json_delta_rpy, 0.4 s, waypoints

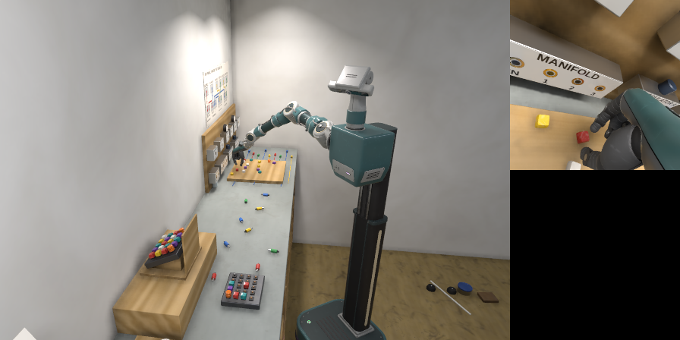R 235 -819 75, -1 0 -100, 53 -85 -1, 12, tips 15 28 124, 15 66 126, 6 43 74, -10 40 66, -21 39 59. Base. Camera 973 1042 866, -38 -84 -39, -91 42 0

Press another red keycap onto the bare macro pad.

{"arm": {"position": {"x": -0.2, "y": -0.6, "z": -0.9}, "rotation": {"roll": 0.4, "pitch": 0.3, "yaw": 0.4}, "thumb": {"thumb_x": -0.1, "thumb_y": 0.1, "thumb_z": 0.0}, "index": {"index_x": 0.5, "index_y": -1.2, "index_z": -0.1}, "middle": {"middle_x": -0.1, "middle_y": 0.0, "middle_z": -0.1}, "ring": {"ring_x": -0.1, "ring_y": 0.2, "ring_z": -0.9}, "little": {"little_x": 0.5, "little_y": -0.2, "little_z": -0.4}}, "base": {"forward": -47.5, "left": -73.4, "turn_left": 0.0}}
